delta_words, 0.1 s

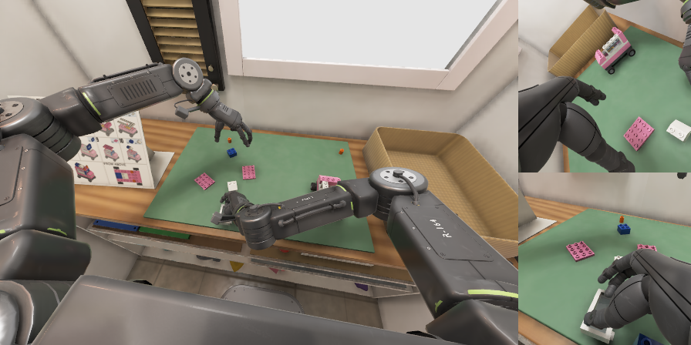R -110 481 241, -61 79 4, 7 0 100, 34, tips 13 13 106, 19 67 107, 4 52 100, -8 34 56, -18 33 50. L -82 357 409, 0 100 0, -99 0 15, 81, tips 13 10 103, 20 -88 105, 5 -89 105, -8 -34 55, -18 -33 50. Base. Head 8 51. Camera 539, 0 78 62, 100 0 0

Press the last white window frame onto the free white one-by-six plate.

R open 22t500479498i494520497m501485467r499500500l500500500 L right 0 tipaway 0t500500501i500499500m500500501r500500500l500500500 B500500500 E499500
